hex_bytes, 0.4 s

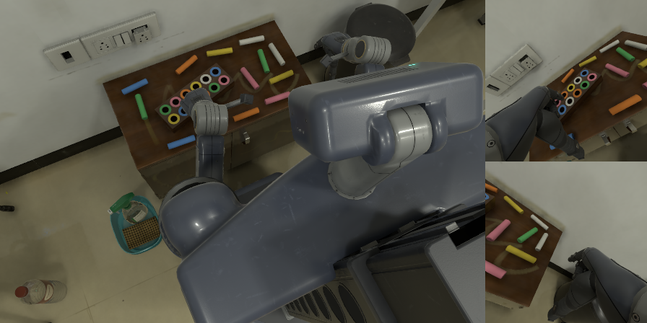R 287 988 662, -3 100 1, -35 -2 94, 72, tips 15 -12 123, 15 106 124, 6 43 75, -10 40 66, -22 39 60. L -64 966 468, 6 100 2, 43 -1 -90, 71, tips 15 12 123, 15 -105 124, 6 -43 75, -10 -41 67, -22 -39 60. Base. Camera 1479, 4 95 32, 100 -4 0

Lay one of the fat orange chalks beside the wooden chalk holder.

95C9568BA68B972D6B70680389B8167FF756814800800800800800800800800800AC47EBA327F2BB282489E8037468058018D3805800800800800800800800800800800800800
